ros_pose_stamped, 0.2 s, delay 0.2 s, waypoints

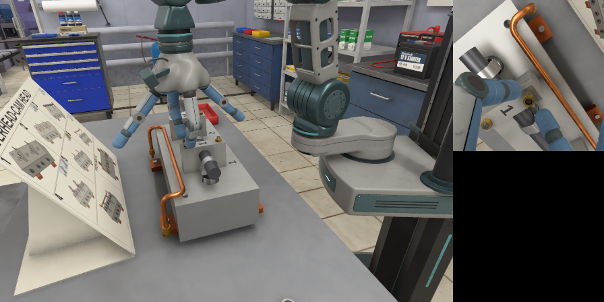R 512 239 183, 0 0 -100, 53 -85 0, 29, tips 0 -24 158, 124 0 138, 0 24 157, -124 0 138. Base. Camera 386 738 413, 8 -88 -47, -100 -8 -3
pose: {position: {x: 0.5118, y: 0.2390, z: 0.1830}, orientation: {x: -0.961, y: -0.276, z: 0.000, w: 0.002}}
gripper: {position: 0.0288}
thumb: {thumb_x: 0.0000, thumb_y: -0.0239, thumb_z: 0.1576}
index: {index_x: 0.1239, index_y: 0.0000, index_z: 0.1383}
middle: {middle_x: 0.0000, middle_y: 0.0238, middle_z: 0.1570}
ring: {ring_x: -0.1239, ring_y: 0.0000, ring_z: 0.1383}
base: {forward: 0.0000, left: 0.0000, turn_left: 0.000}

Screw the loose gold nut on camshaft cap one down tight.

pose: {position: {x: 0.5123, y: 0.2384, z: 0.1829}, orientation: {x: -0.718, y: -0.696, z: -0.002, w: 0.002}}
gripper: {position: 0.0231}
thumb: {thumb_x: 0.0000, thumb_y: -0.0206, thumb_z: 0.1574}
index: {index_x: 0.1245, index_y: 0.0000, index_z: 0.1378}
middle: {middle_x: 0.0000, middle_y: 0.0216, middle_z: 0.1577}
ring: {ring_x: -0.1244, ring_y: 0.0000, ring_z: 0.1381}
